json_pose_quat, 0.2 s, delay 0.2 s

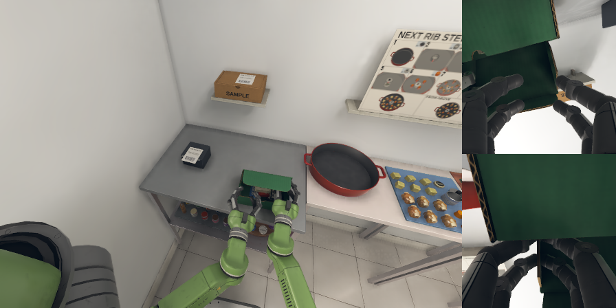R 570 -144 113, 99 -14 -4, 15 99 7, 0, tips 19 -6 146, 18 6 146, -18 7 146, -18 -6 147. L 489 21 131, 100 -4 -6, 6 96 27, 39, tips 18 28 146, 18 -27 146, -18 -27 146, -18 27 147. Base. Camera 110 14 749, 68 12 -72, 18 -98 0
{"right": {"position": [0.570, -0.144, 0.113], "rotation": [0.693, 0.077, 0.716, -0.025], "gripper": 0.000, "thumb": [0.019, -0.006, 0.146], "index": [0.018, 0.006, 0.146], "middle": [-0.018, 0.007, 0.146], "ring": [-0.018, -0.006, 0.147]}, "left": {"position": [0.489, 0.021, 0.131], "rotation": [0.681, 0.114, 0.719, 0.078], "gripper": 0.039, "thumb": [0.018, 0.028, 0.146], "index": [0.018, -0.027, 0.146], "middle": [-0.018, -0.027, 0.146], "ring": [-0.018, 0.027, 0.147]}, "base": [0.000, 0.000, 0.000]}

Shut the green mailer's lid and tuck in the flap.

{"right": {"position": [0.570, -0.144, 0.112], "rotation": [0.693, 0.078, 0.716, -0.024], "thumb": [0.019, 0.015, 0.133], "index": [0.017, -0.022, 0.130], "middle": [-0.019, -0.023, 0.126], "ring": [-0.019, 0.025, 0.127]}, "left": {"position": [0.489, -0.022, 0.173], "rotation": [0.553, 0.329, 0.736, 0.211], "index": [0.018, -0.028, 0.146]}}
